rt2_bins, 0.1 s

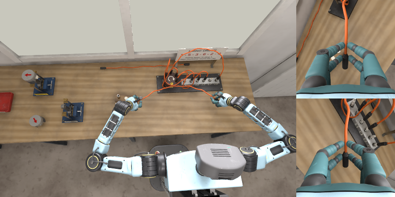R 464 -243 171, 45 29 -85, 81 -54 24, 3, tips 18 -10 132, 19 9 132, -19 12 131, -19 -14 131. L 463 284 185, 41 -36 -84, -86 -45 -23, 3, tips 18 11 133, 19 -9 132, -19 -13 130, -19 13 131. Base. Camera 114 255 1306, 31 -4 -95, -6 -100 2

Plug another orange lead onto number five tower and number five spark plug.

0 136 126 130 136 119 119 255 128 128 128 128 128 128 128 128 128 128 128 128 135 115 132 118 122 135 255 128 128 128 128 128 128 128 128 128 128 128 128 128 128 128
